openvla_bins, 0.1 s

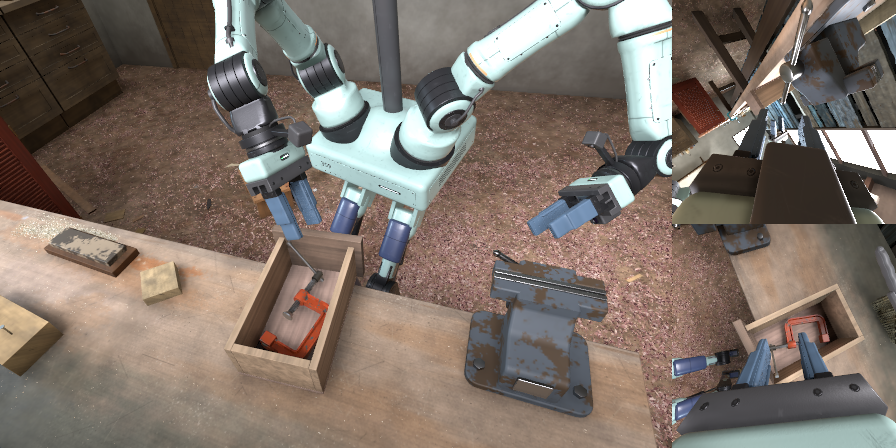R -52 0 596, 37 88 30, -54 47 -70, 40. L 352 4 637, -85 53 -5, 9 5 -99, 45. Camera 589, -9 -70 -71

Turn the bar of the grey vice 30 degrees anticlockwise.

done
